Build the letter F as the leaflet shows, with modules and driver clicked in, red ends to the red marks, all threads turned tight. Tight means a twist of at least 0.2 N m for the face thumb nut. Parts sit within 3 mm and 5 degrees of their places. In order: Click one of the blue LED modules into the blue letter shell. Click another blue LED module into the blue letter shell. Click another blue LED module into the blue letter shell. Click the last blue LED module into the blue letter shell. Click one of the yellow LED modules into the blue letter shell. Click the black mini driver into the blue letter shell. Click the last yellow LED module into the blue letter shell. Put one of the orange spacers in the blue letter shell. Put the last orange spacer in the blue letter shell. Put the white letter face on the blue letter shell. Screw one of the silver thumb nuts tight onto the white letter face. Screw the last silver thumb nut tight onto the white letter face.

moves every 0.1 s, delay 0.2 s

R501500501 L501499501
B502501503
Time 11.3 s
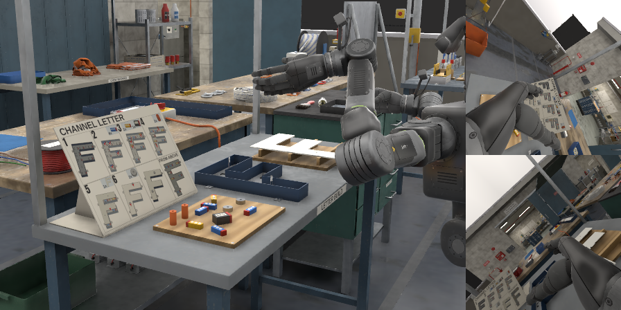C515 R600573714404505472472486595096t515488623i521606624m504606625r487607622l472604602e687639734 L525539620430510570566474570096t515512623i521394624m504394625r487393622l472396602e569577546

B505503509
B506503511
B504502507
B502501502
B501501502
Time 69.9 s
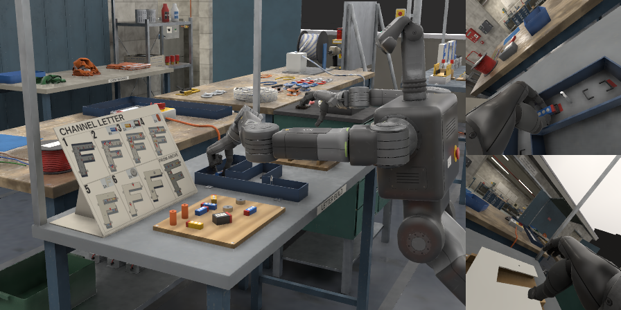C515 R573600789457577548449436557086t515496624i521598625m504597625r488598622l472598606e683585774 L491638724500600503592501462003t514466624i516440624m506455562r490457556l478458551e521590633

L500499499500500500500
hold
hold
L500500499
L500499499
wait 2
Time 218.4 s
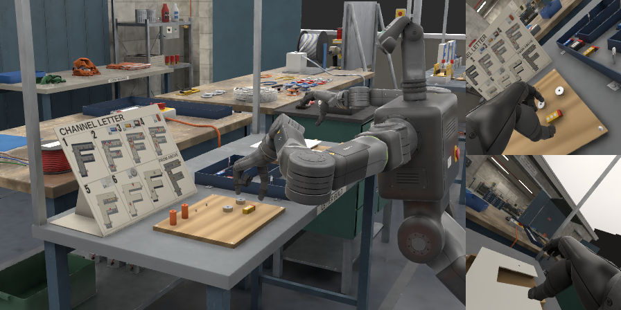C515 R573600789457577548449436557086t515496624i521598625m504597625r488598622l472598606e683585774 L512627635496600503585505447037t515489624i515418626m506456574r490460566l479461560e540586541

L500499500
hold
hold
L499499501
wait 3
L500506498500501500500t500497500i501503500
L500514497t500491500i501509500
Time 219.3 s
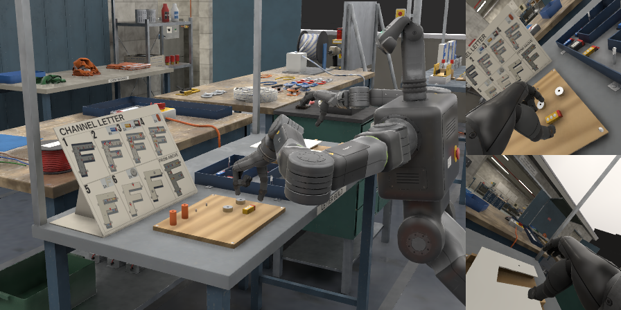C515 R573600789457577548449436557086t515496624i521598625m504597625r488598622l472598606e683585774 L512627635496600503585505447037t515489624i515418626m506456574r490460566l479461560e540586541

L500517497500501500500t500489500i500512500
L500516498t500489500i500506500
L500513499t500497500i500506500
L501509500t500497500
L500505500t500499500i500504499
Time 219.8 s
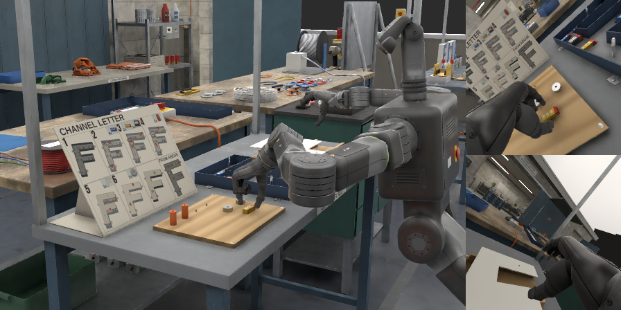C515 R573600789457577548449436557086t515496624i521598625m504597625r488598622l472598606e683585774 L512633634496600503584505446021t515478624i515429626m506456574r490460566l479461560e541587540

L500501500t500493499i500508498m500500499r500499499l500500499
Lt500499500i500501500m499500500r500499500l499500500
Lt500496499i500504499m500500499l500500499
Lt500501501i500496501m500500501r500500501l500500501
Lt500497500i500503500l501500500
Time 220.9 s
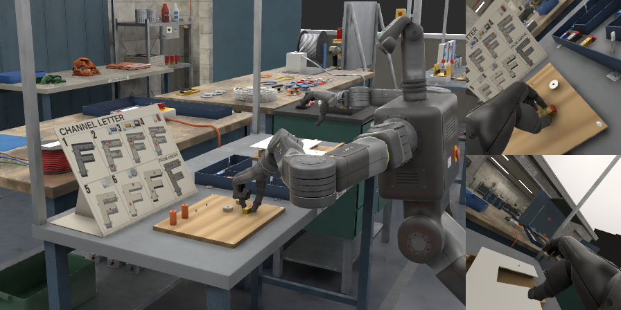C515 R573600789457577548449436557086t515496624i521598625m504597625r488598622l472598606e683585774 L512635634496600503584505446006t515468625i516439626m506457574r490460566l479461559e541588540

Lt502489496i502511496m500500497r500500497l500500498
Lt501485495i502514495
Lm500500497r500500497l501500497
Lm500500497r500500497
Lm500500497l501500498
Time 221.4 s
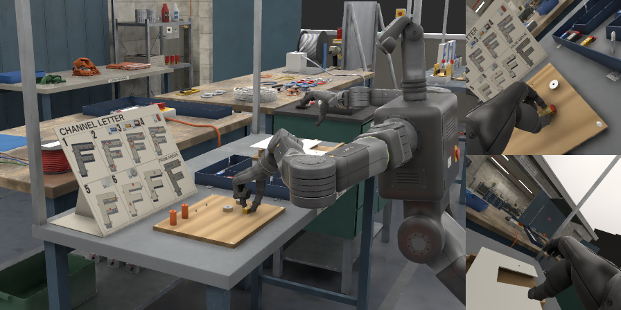C515 R573600789457577548449436557086t515496624i521598625m504597625r488598622l472598606e683585774 L512635634496600503584505446003t515466624i516440625m506456572r490460563l479461557e541588540

L500496500t502486495m500500497r500500497l500500498
L500491500
L500480501t502486496m500500497r499500497l500500498
L500466504
L499463517m500500497r500499498l500499498e480493520
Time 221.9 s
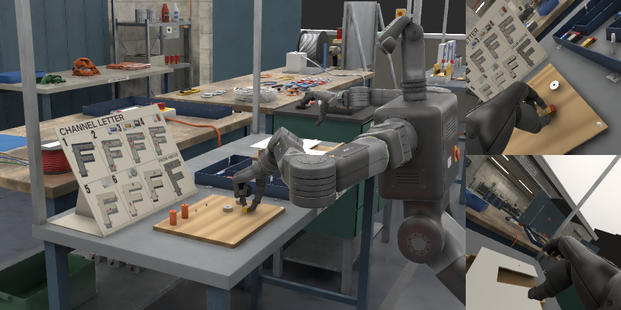C515 R573600789457577548449436557086t515496624i521598625m504597625r488598622l472598606e683585774 L512634634495600503584506446003t515466624i516440625m507456568r491460560l479461554e541588540

L498474535
L497488550499499499500m500499497l500499499
L496495556r499499499l500499499
L497498557
L497499556500499500500
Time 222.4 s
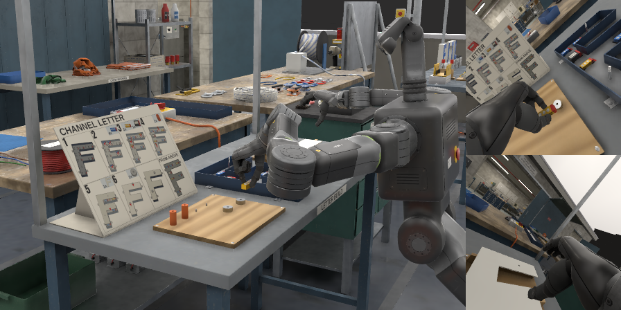C515 R573600789458577548449436557086t515496624i521598625m504597625r488598622l472598606e683585774 L511621647496600503584505446003t515466624i516440625m507456564r490459557l479460552e529586554

L498499556r500498499l500499499e479499561
L497499556500499500500e485497560
L497499557500499500500e490497559
L497499555e495498557
L497499556500499500500e499498558
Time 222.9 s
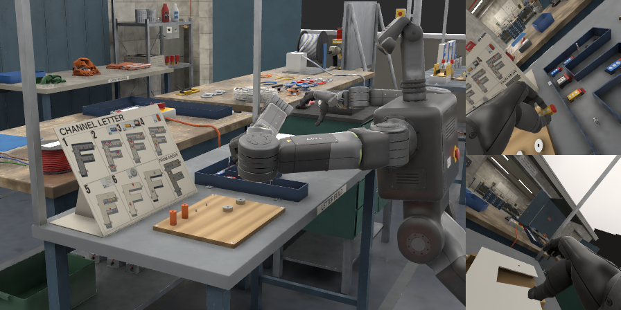C515 R573600789458577548449436557086t515496624i521598625m504597625r488598622l472598606e683585774 L509620680497600502585503447003t515466624i516440625m507455563r490457556l478458551e514586592

L497499556e502498555
L497498555501499500500e506497553
L497498555501499500500e510497552
L497498555e515496553
L497499555500499500500
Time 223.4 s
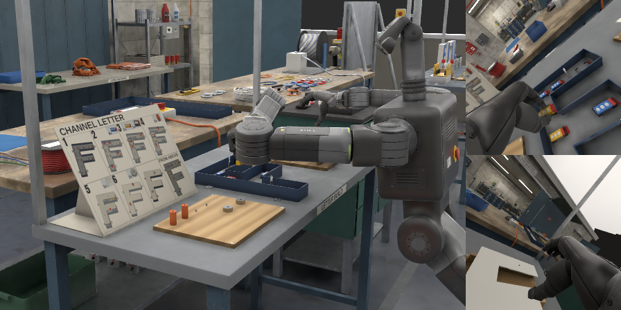C515 R573601790458577548449436558086t515496624i521598625m504597625r488598622l472598606e683585774 L508620706498600501586502449003t515466624i516440625m507455563r490457556l478458550e515585616

L497498555
L497499555
L497502551501500500500e531489549
L496508543501499500500e533491544
L496515530e527501532
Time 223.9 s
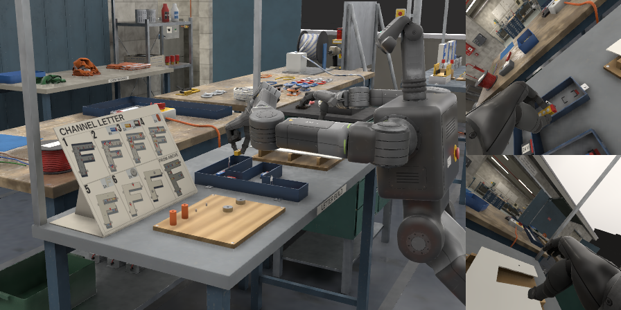C515 R573600790458577548449436558086t515496624i521598625m504597625r488598622l472598606e683585774 L507620736499600500587501450003t515466624i516440625m507455563r490457556l478458550e526583644

L498522515
L498524504501500500500
L498521499
L500517498
L501512498
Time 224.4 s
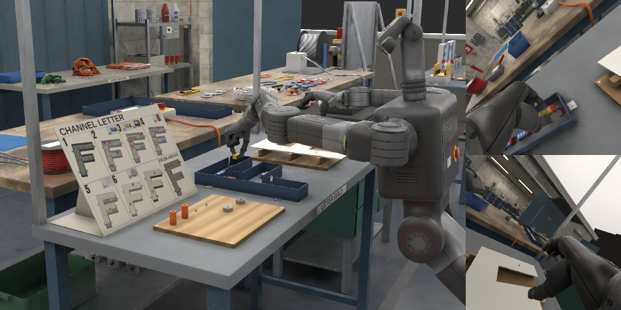C515 R573600789458577548449436558086t515496624i521598625m504597625r488598622l472598606e682585774 L505630750500600500587500451003t515466624i516440625m507455563r490457556l478458550e537585658

L500507499
hold
hold
hold
hold
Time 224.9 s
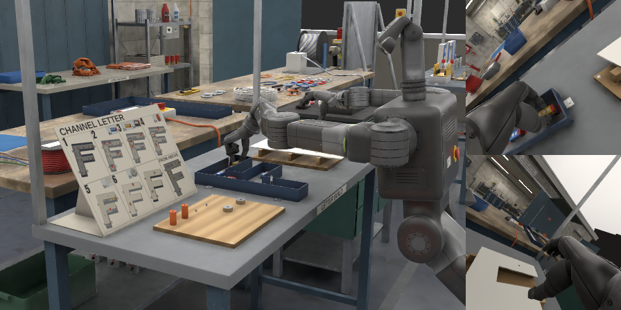C515 R573600790458577548449436558086t515496624i521598625m504597625r488598622l472598606e682585774 L505635750499600500587501451003t515466624i516440625m507455563r490457556l478458550e537587658

L501499498
L501498497
hold
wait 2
L500501498501499500500
L500503498501498500500
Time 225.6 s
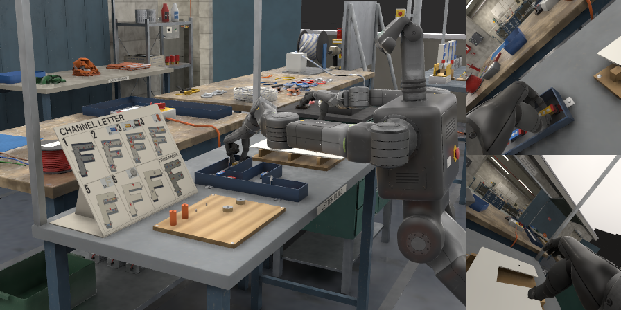C515 R573600789457577548449436558086t515496624i521598625m504597625r488598622l472598606e682585774 L505635750499600500587501451003t515466624i516440625m507455563r490457556l478458550e536587658

L500504497
L501502498
L500501498
L499500499
L500500500
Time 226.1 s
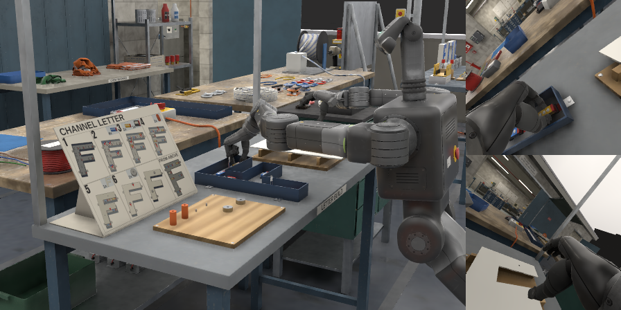C515 R573600790457577548449436558086t515496624i521598625m504597625r488598622l472598606e682585774 L505637749499600501588501452003t515466624i516440625m507455563r490457556l478458550e536588657

L501500500
hold
L502501498
L501501498
L500501498
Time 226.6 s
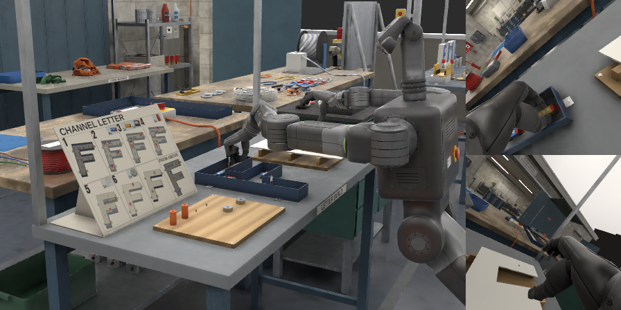C515 R573600789457577548449436557086t515496624i521598625m504597625r488598622l472598606e682585774 L505637750499600501588501452004t515466624i516440625m507455563r490457556l478458550e537589658

hold
hold
L500505498t503475490i505524489m500500501r500501501l501501501
L500509498t505462480i508536479
L500513498t506458476i509539475
L500517499r500499500l500499500
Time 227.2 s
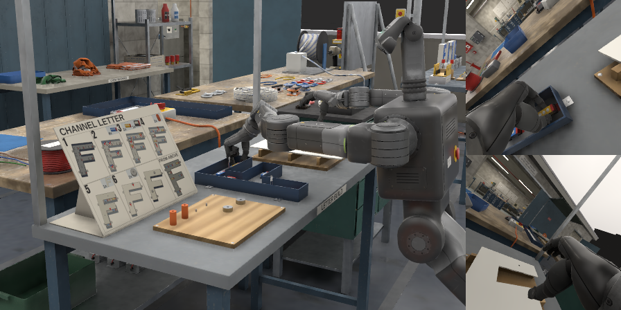C515 R573600789457577548449436557086t515496624i521598625m504597625r488598622l472598606e682585774 L505638750499600502588502452002t516465624i516441625m507455563r490458556l478459551e536589657

L500519499i509540475
L500521499m500500499r500499499
L499522499
L499521499
L499514499
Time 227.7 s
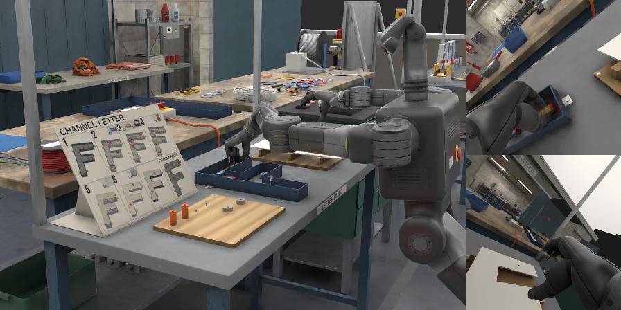C515 R574600789457576548450435557086t515496624i521598625m504597625r488598622l472598606e682585774 L506638750498600502588502452001t515464623i516440625m507455563r490457556l478458551e537590658

L499507499
L499500499
L499496499
L500495499
hold
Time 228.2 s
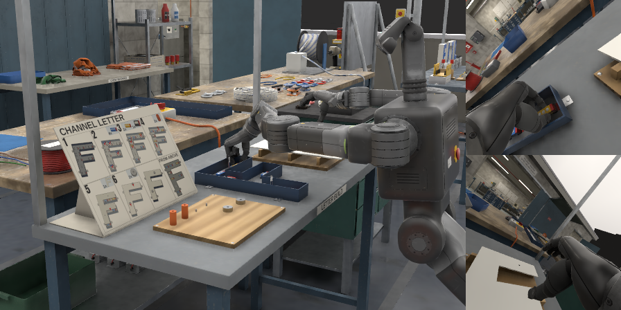C515 R573600790458577548449436558086t515496624i521598625m504597625r488598622l472598606e682585774 L506638750499600501588501452002t515464624i516441625m507455562r490457556l478458551e537590658

hold
L500496499t504468484i506532483
L500497499t501488496i502512496
Lt500501500i500499500
Li499498500
L500496499t500500499
L500496498
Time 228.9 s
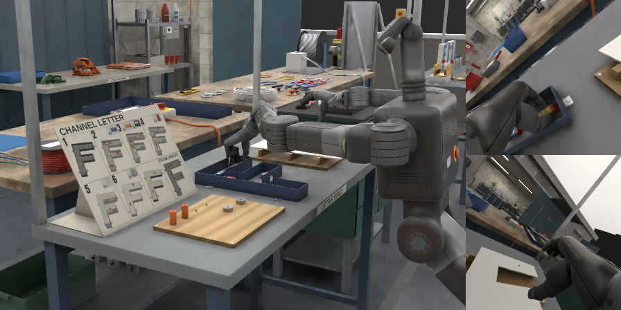C515 R573600790457577548449436558086t515496624i521598625m504597625r488598622l472598606e683585774 L505638750499600501588501452005t515467624i516439625m507455562r490457556l478458551e536589657

L500496498i500499500e501495501
L501496498
L501491498i500499500
L501485498i500501500m499501512r500503510l501503508
L500472498t500492498i501509497m500502510r500503508l501503507
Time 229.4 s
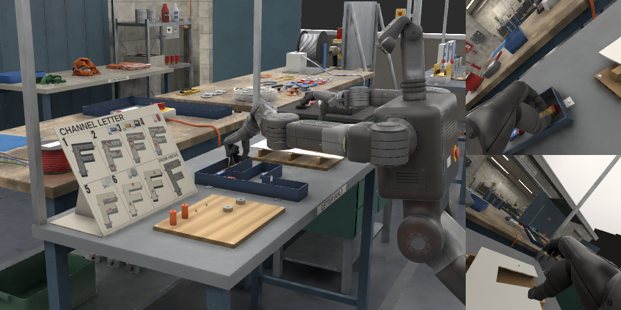C515 R573600789457577548449436557086t515496624i521598625m504597625r488598622l472598606e683585774 L505636750499600501588501452006t515467623i516438625m507455562r490457556l478458551e536587657

L499462496t502483495i503517494m500500504r500501503l501501503
L496461483502499499500t500501500i500499500m500500503r500500503l500500502
L492469468504497498500t499509503i498491503m500500502r500500502e473483465
L486482454506496497500e465490451
L484494447506496497500m500500501r500500501l500500501e466499444
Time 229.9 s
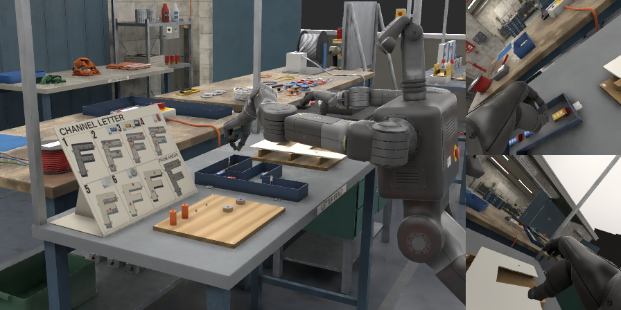C515 R573600790457577548449436558086t515496624i521598625m504597625r488598622l472598606e682585774 L504620744500600504589502454000t515464623i516442624m506457573r490460565l479461559e530580650

L484500444506496497500e471506443
L485501444506496496500e476508442
L485499446506496496500e482508442
L485501445506496496500e486509442
L484499446506496497500e491508443
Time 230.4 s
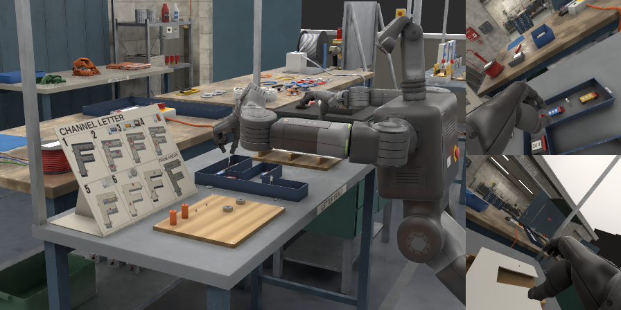C515 R573600789457577548449436557086t515496624i521598625m504597625r488598622l472598606e683585774 L497618720504599514592502460006t515468624i515439625m507457574r490460566l478461559e518580626

L484501445506496497500e496509442
L484500445507496497500e500508443
L485500445507496497500e505508441
L485500445506496497500e509508443
L485499446506496498500e513505445
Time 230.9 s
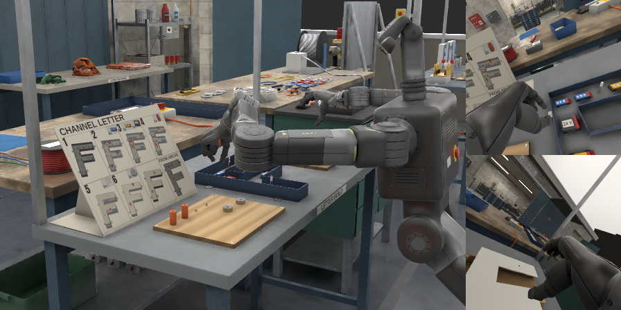C515 R573600789457577548449436557086t515496624i521598625m504597625r488598622l472598606e683585774 L488619689508596528595501468006t515468624i515439625m507457574r490460566l478461560e514586589

L485501446507496498500
L485500446507496498500
L485499446506496498500
L485499447506496498500
L485500447507496498500
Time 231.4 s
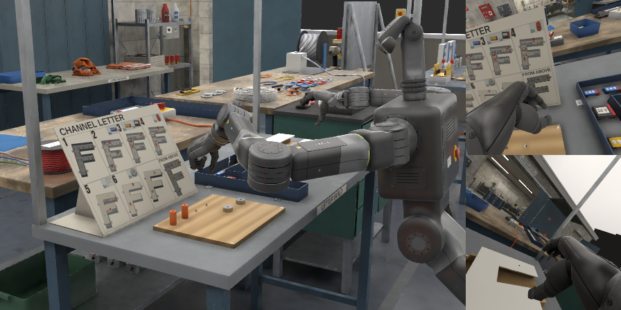C515 R573600789457577548449436557086t515496624i521598625m504597625r488598622l472598606e683585774 L480618662509591539597501475006t515468624i515439625m507457574r490460566l478461560e524588562

L484500445507495498500
L485500446507495498500
L485500447507496499500
L485500447507496499500
L485500446507496499500
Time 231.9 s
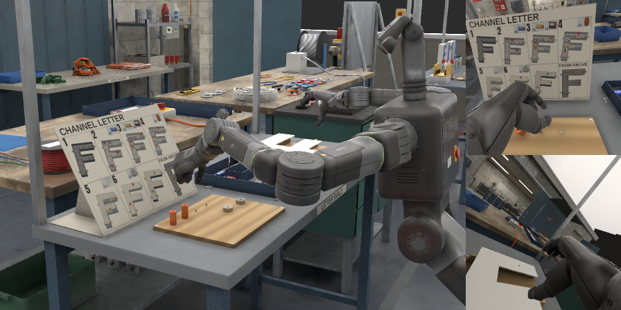C515 R573600789457577548449436557086t515496624i521598625m504597625r488598622l472598606e683585774 L472619638508586550598501482006t515468624i515439625m507457574r490460566l478461560e535588546

L485500447507496499500
L485500448507496499500
L487502453506496499500
L489505460505497499500
L493509474503498499500
